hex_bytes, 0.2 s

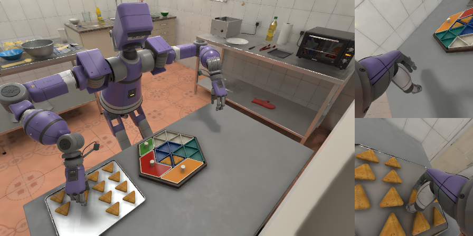R -346 703 391, 0 100 0, 21 0 -98, 33, tips 15 13 124, 15 77 125, 6 44 72, -10 40 64. L 226 594 877, 0 100 0, -35 0 93, 50, tips 15 -15 125, 24 -79 126, 7 -79 125, -10 -40 66. Base. Camera 1602, 1 62 79, 100 -2 0

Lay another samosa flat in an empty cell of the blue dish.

8008007F9800800800D3980380D8008008008008008017E88008017E88008008008008008007C4800800800800800800800800800800800800800800800
